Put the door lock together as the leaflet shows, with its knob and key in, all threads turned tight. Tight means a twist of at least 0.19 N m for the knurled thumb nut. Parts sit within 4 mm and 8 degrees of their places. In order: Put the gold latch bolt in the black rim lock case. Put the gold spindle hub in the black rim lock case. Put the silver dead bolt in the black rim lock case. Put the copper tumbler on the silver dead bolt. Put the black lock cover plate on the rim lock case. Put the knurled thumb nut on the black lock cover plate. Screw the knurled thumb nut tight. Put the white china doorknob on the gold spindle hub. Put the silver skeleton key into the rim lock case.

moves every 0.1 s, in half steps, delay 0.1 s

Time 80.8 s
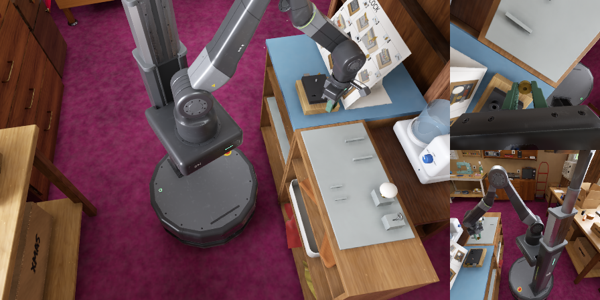C557 R588732445500600500434500425023e528602446

R491504606500434500500
R489506607501434498500
R489508601503436500500
R490512591502440501500
R491516572502452501500
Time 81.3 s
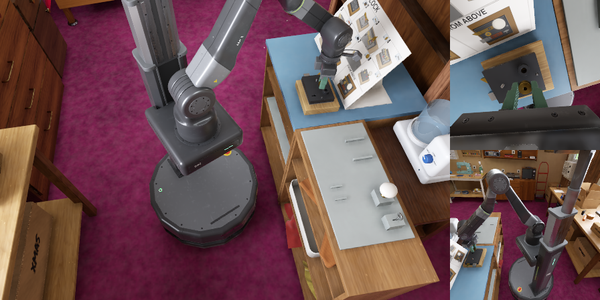C557 R585733474500600500491500400023e526605461

R495518546501466498500
R497512521501480498500
R499506507
hold
hold
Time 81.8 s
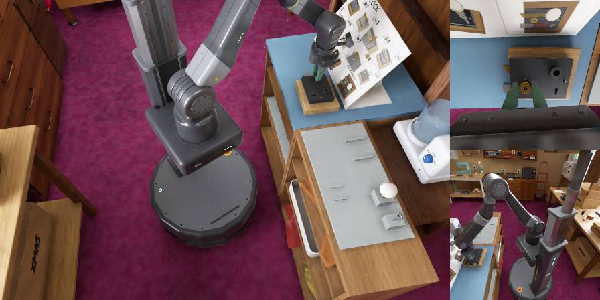C557 R584737486500600500519500402023e526608468

hold
hold
hold
R500498497
R500498494
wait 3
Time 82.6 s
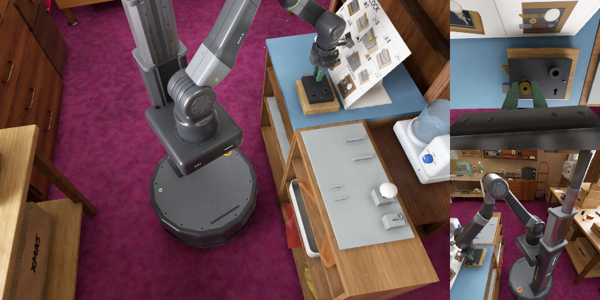C557 R584737485500600500519500402023e526608467

R499504502
R499510502
R500514500
R500512500
R498512499
R498512499
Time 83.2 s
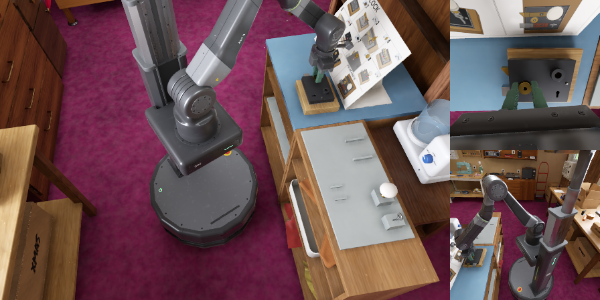C557 R584740486500600500519500402023e528609468

hold
hold
R498504499500544500500
R498504499500590500500
R498504499500608500500
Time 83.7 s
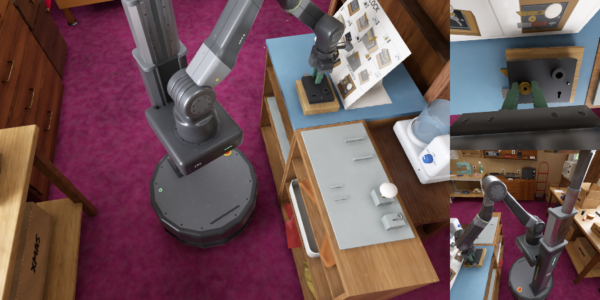C557 R584741486500600500507500400023e529610469

R498504499500608500500
R498504499500608500500
R498504499500610500500
R498504499500610500500
R498504499500610500500
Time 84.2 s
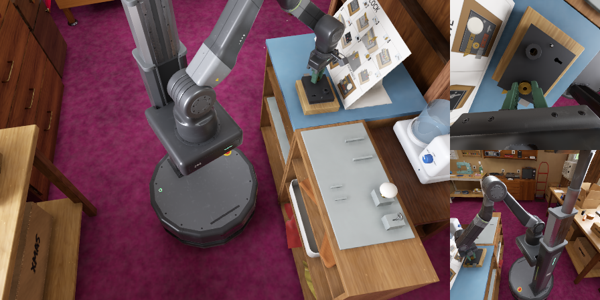C557 R584741486500600500419500441023e529610469

R498504499500610500500
R498504499500610500500
R498504499501610498500
R498504499501608498500
R498504499500608500500
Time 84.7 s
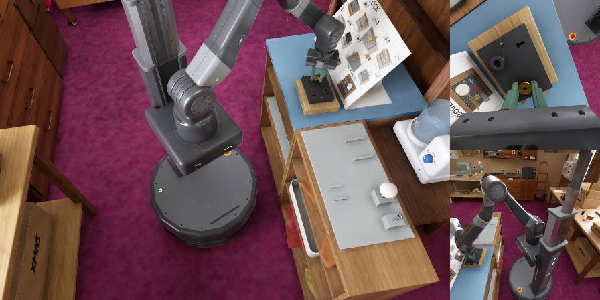C557 R584741486500600500407500537023e528610469

R498504499500610500500
R498504499500610500500
R498504499500610500500
R498502499500610500500
R498502499500610500500
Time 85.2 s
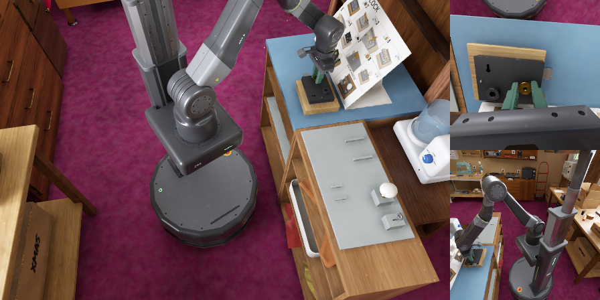C557 R584741486500600500482500598023e529610469

R498502499500610500500
R498502499500608500500
R500502497500608500500
R500502497500610500500
R498502499500610500500
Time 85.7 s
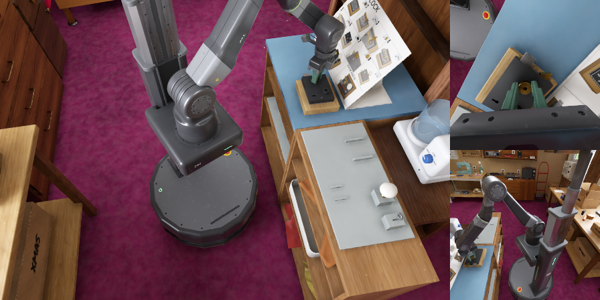C557 R584741486500600500574500567023e529610469

R498502499500610500500
R498502499500610500500
R498502499500610500500
R498502499500610500500
R498502499500602500512
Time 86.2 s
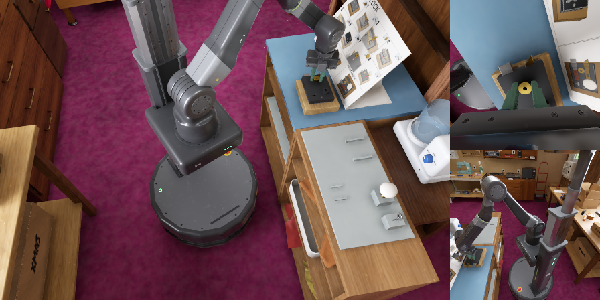C557 R584741486500600500596500472023e529610469

R498502499500568500500
R498502499500530500500
hold
R498502499500502500500
hold
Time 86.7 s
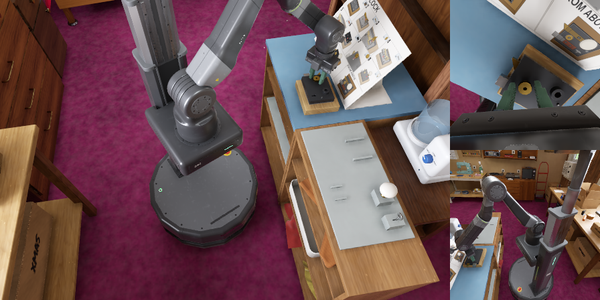C557 R584741486500600500570500429035e529610469

hold
hold
hold
R500498497500456500500
R500498497500414500500
R498500499500398500500
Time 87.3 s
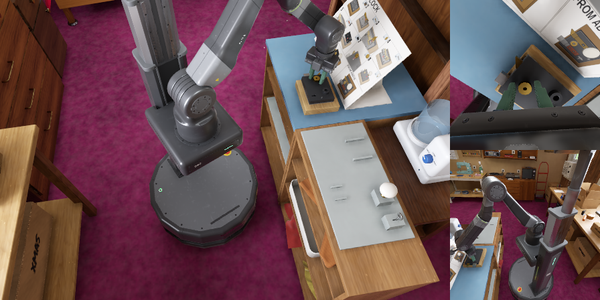C557 R584741486500600500584500445035e529610469

R498500499500396500500
R498500499500396500500
R498498499500396500500
R500498500500396500500
R500498500500396500500
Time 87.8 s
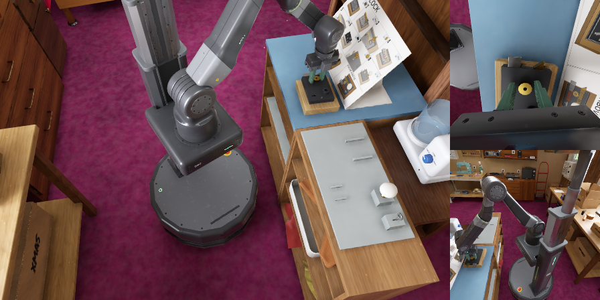C557 R584741486500600499592500538035e529610469

R498500499500396500500
R500500497502396501500
R500498497502396501500
R498498499500396500500
R498498499500396500500
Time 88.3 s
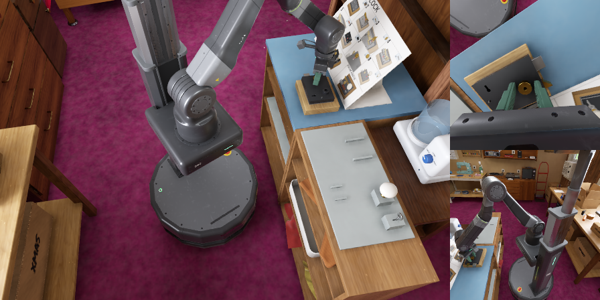C557 R584741486500600500520500598035e529610469

R498500499500396500500
R498500499500396500500
R498500499500396500500
R498498499500396500500
R500498497500396500500
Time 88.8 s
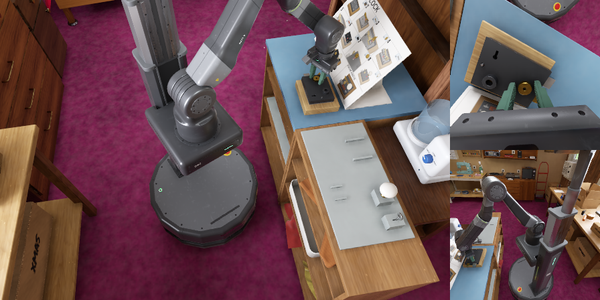C557 R584742486500600500430500571035e529610469

R498498499500396500500
R498500499500396500500
R498500499500396500500
R498500499500396500500
R500498500501396498500
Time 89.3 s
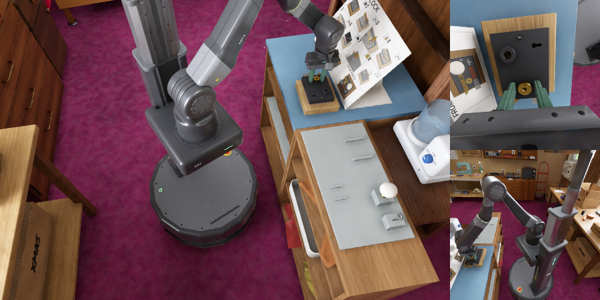C557 R584742486500600500402500482035e529610469

R500498500501396498500
R500498497500398500500
R500500497500398500500
R498500499500396500500
R498498499500402500482
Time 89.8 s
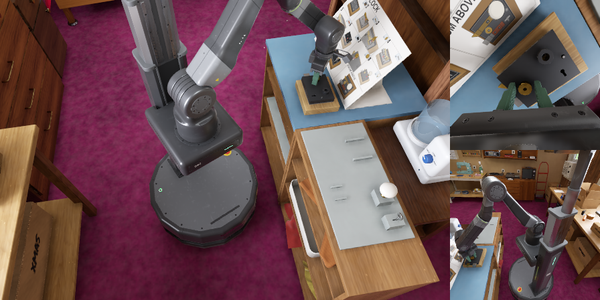C557 R584742486500600500460500409035e529610469

R498498499500436500500
R500498497500472500500
hold
hold
hold
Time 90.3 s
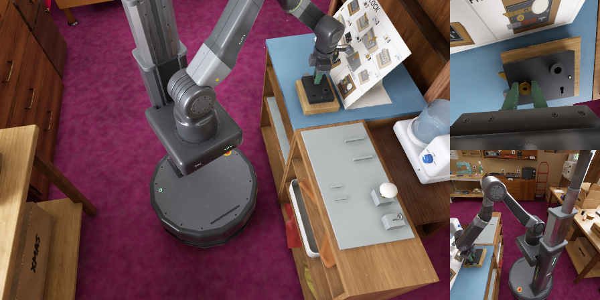C557 R584741486500600500499500400023e529610469

R498500499500500500493
R498500499500500500504
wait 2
R498500499500544500500
R498500499500588500500
R498500499500602500500
R498498499500604500500
R498498499500604500500
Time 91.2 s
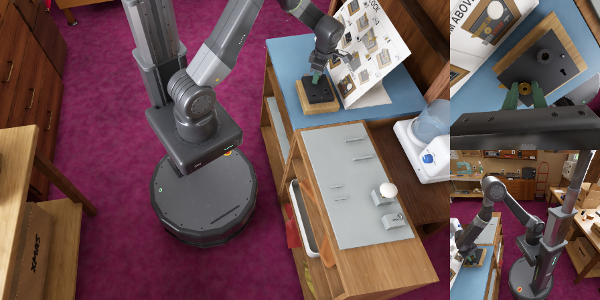C557 R584741486500600500442500419023e529610469

R498498499500604500500
R498498499500604500500
R498498499500604500500
R498498499500604500500
R498498499500604500500
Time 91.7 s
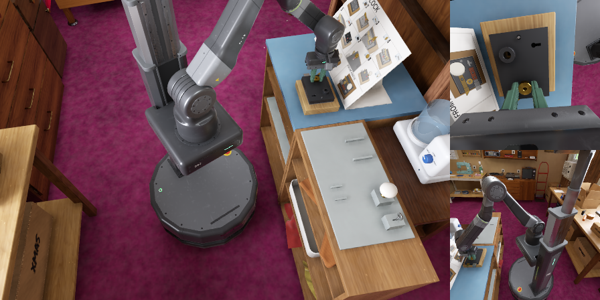C557 R584741486500600500400500503023e529610469

R498498499500606500500
R498498499500606500500
R498498499500604500500
R498498499500604500500
R498498499500604500500
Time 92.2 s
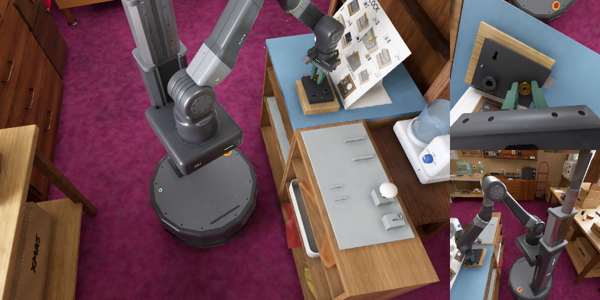C557 R584742486500600500447500585023e529610469

R498498499500604500500
R498498499500604500500
R498498499500604500500
R498498499500604500500
R498498499500604500500
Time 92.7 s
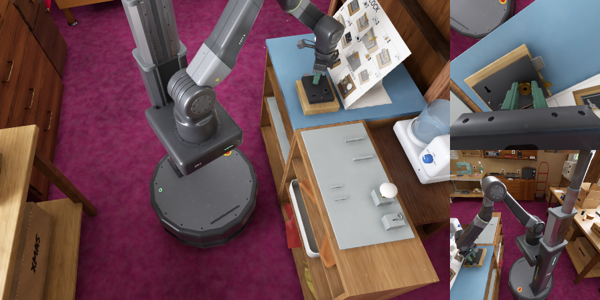C557 R584742486500600500541500591023e529610469

R498498499500604500500
R498498499500606500500
R498498499500606500500
R498498499500604500500
R498498499500604500500
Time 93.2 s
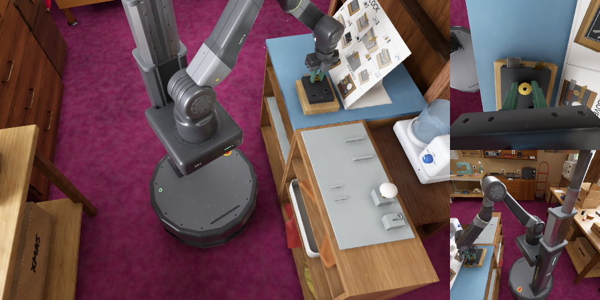C557 R584742486500600500599500517023e529610469

R498498499500604500500
R498498499500604500500
R498498499500598500512
R498498499500564500500
R498498499500528500500
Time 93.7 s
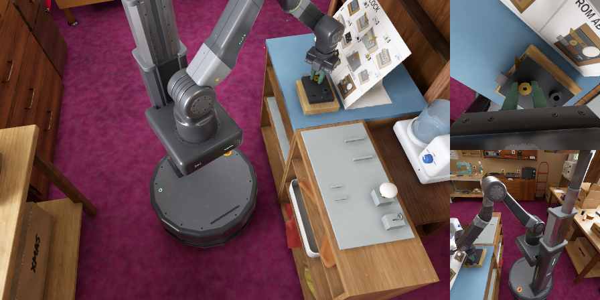C557 R584742486500600500573500432023e529610469

hold
hold
hold
hold
hold
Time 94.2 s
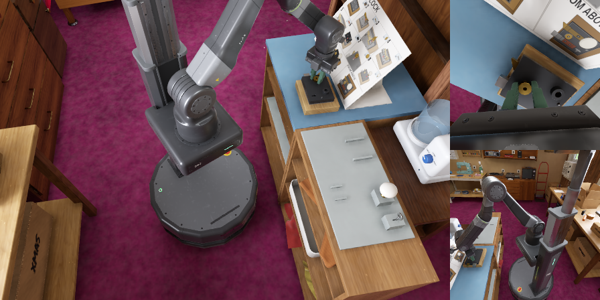C557 R584742486500600500569500427033e529610469

hold
hold
R500498497500458500500
R500498497500414500500
R498498499500398500500
R500500500500396500500
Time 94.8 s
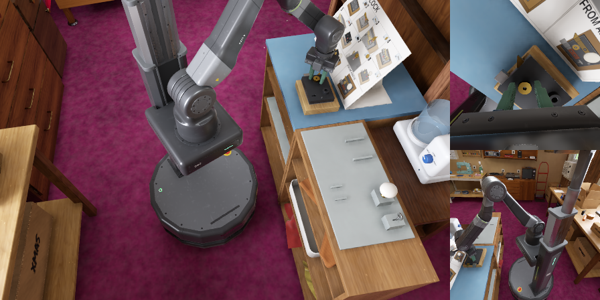C557 R584741485500600499588500452035e529610469

R500500500502396501500
R498498499502396501500
R498498499500396500500
R498498499500396500500
R498500499500396500500
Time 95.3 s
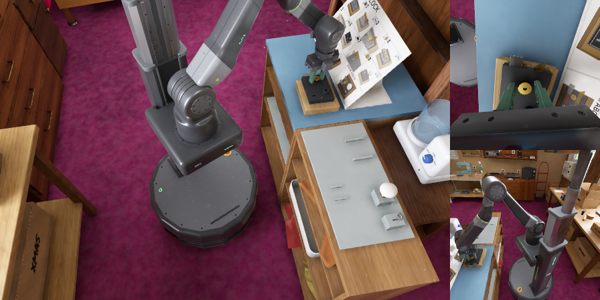C557 R584741486500600500589500546035e529610469

R500500497500396500500
R500498497500396500500
R498498499500396500500
R498498499500396500500
R498500499500396500500
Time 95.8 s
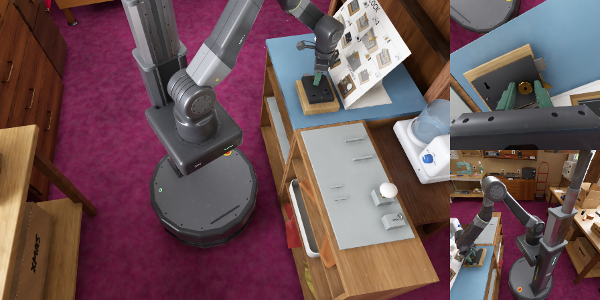C557 R584741486500600500512500599035e529610469

R498500499500396500500
R498500499500396500500
R498498499500396500500
R500498497500396500500
R500498497500396500500
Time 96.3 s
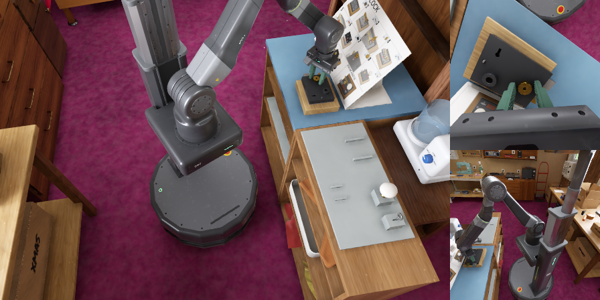C557 R584742486500600500424500565035e529610469

R498500499500396500500
R498500499500396500500
R498498499500396500500
R500498500500396500500
R500498500500396500500
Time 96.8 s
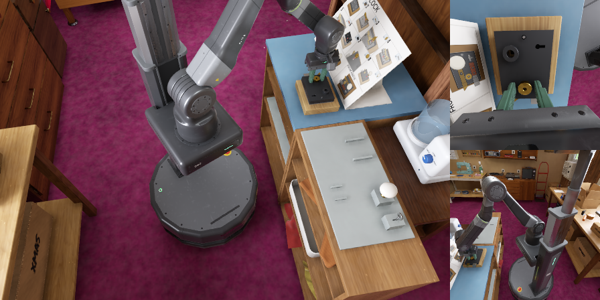C557 R584741486500600500404500474035e529610469

R498500499500396500500
R498498499500396500500
R498498499500396500500
R500498497501404498482
R500500497501438498500
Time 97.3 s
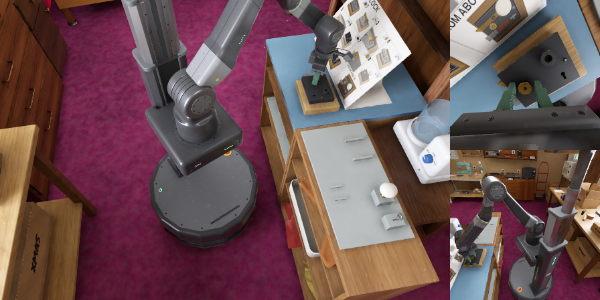C557 R584741486500600500468500405035e529610469

R498500499500472500500
hold
hold
hold
hold
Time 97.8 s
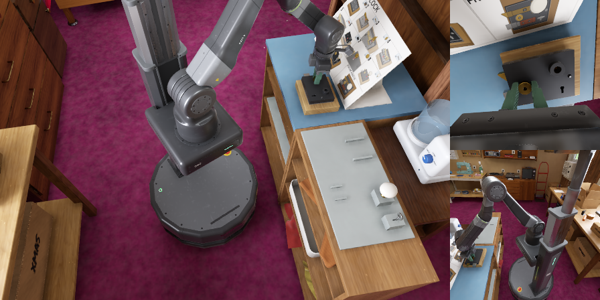C557 R584742486500600500497500400023e529610469

R498498499500500500493
R498498499500500500504
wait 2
R498498499500544500500
R498498499500586500500
R500498497500602500500
R500498497500604500500
R500498497500604500500
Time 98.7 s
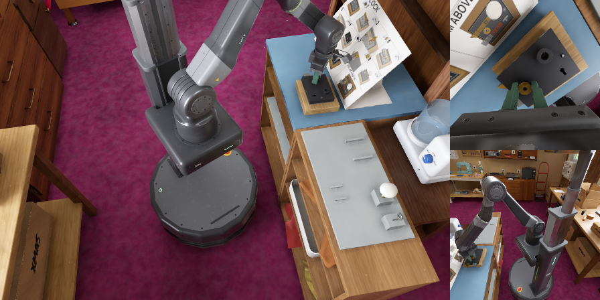C557 R584742486500600500441500420023e529610469

R498498499500604500500
R498498499500604500500
R498498499500604500500
R500498497500604500500
R500498497500604500500
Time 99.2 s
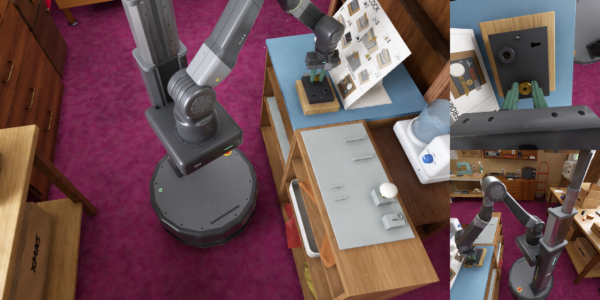C557 R584742486500600500400500504023e529610469

R500498497500604500500
R498498499500604500500
R498498499500604500500
R498498499500604500500
R498498499500604500500
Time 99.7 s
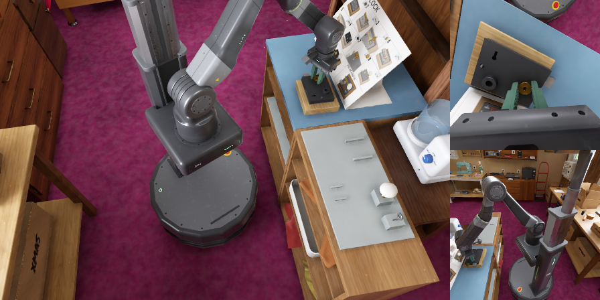C557 R584742486500600500447500585023e529610469

R498498499500604500500
R498498499500604500500
R498498499500604500500
R498496499500604500500
R498496499500604500500
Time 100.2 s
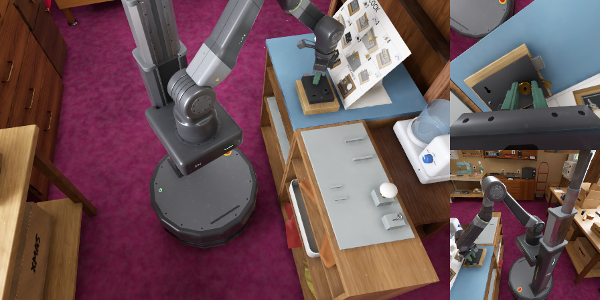C557 R584742486500600500541500591023e529610469

R498496499500604500500
R498496499500604500500
R498496499500604500500
R498496499500604500500
R498496499500604500500
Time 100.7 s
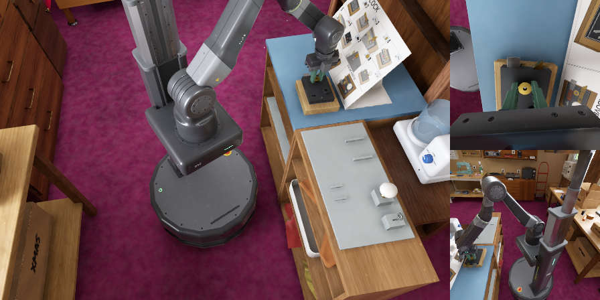C557 R584742486500600500599500517023e529610469

R498496499500604500500
R498496499500604500500
R498496499500598500512
R498496499500566500500
R498496499500528500500
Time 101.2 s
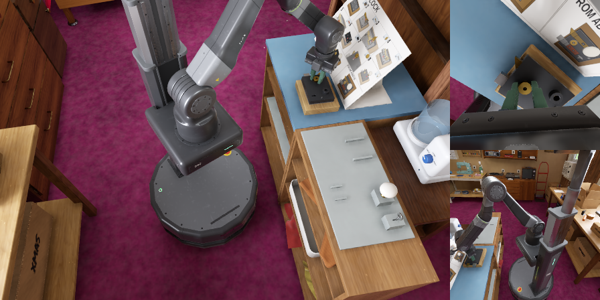C557 R584742486500600500573500432023e529610469

hold
hold
R500500500500500500500
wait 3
R500498497500456500500
R500498497500414500500
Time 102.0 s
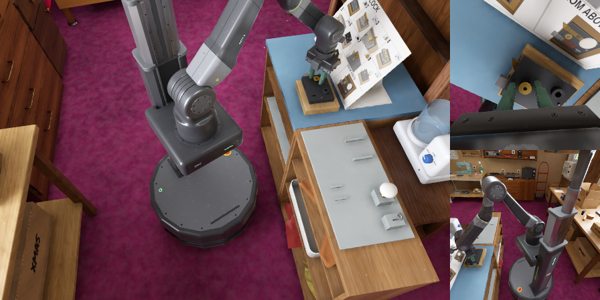C557 R584741486500600500569500427035e529610469

R498500499500398500500
R498500499500396500500
R498498499500396500500
R498498499502396501500
R498500499502396501500
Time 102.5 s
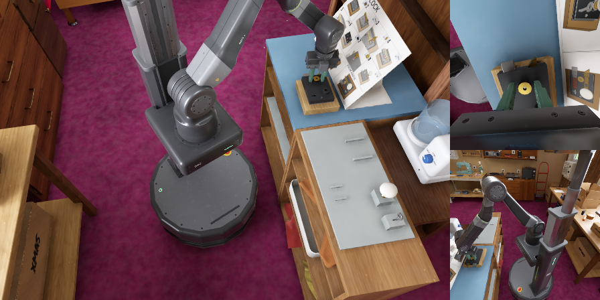C557 R584741486500600499600500508035e529610469

R500500497500396500500
R500498497500396500500
R498498499500396500500
R498498499500396500500
R498498499500396500500
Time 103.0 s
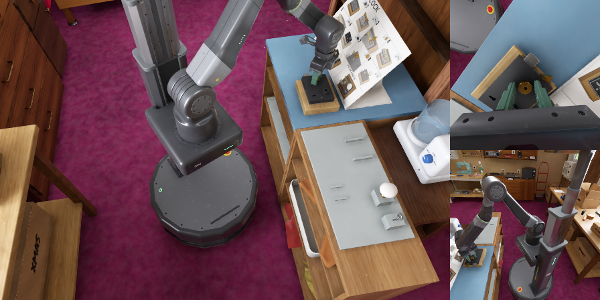C557 R584741486500600500549500587035e529610469

R498500499500396500500
R498500499500396500500
R498498499500396500500
R498498499500396500500
R498500499500396500500
